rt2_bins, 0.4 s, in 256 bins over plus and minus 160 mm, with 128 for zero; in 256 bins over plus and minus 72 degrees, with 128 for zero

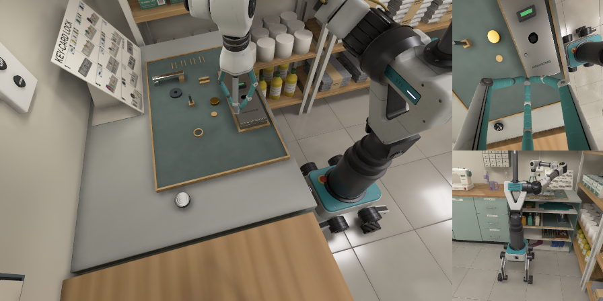R 496 -147 960, 1 2 -100, -64 77 0, 11, tips 0 -12 198, 9 5 199, -11 6 199. Base. Camera 609 313 1466, -7 -53 -84, -97 24 -7

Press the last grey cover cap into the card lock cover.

0 120 100 117 128 128 128 255 128 128 128 128 128 128 128 128 128 128 128 128
